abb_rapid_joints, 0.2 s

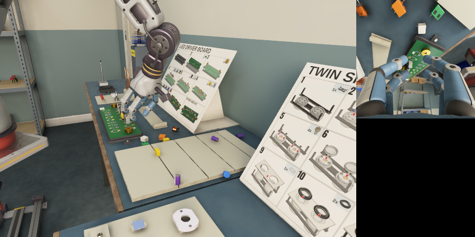R joints 62 30 114 24 59 118, 569 -324 86, 15 47 -87, -96 29 -1, 30, tips 18 -23 146, 18 23 146, -18 22 146, -18 -22 146. Torso joints 361. Base. Camera -45 -692 339, 87 32 -37, 35 -94 0
MoveAbsJ [62.2,30.1,114.3,23.9,59.3,118.2], vmax, fine, tool0;
g_MoveTo 30.3;
Set_thumb [18.5,-23.3,146.1];
Set_index [18.4,23.0,146.4];
Set_middle [-18.4,22.4,146.2];
Set_ring [-18.4,-22.2,146.3];
Set_torso [360.6];
Set_base [0.0,0.0,0.0];

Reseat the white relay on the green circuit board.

MoveAbsJ [65.0,33.3,111.6,21.3,60.6,114.7], vmax, fine, tool0;
g_MoveTo 30.6;
Set_thumb [18.5,-23.8,145.9];
Set_index [18.4,23.3,146.3];
Set_middle [-18.4,22.7,146.3];
Set_ring [-18.4,-22.3,146.0];
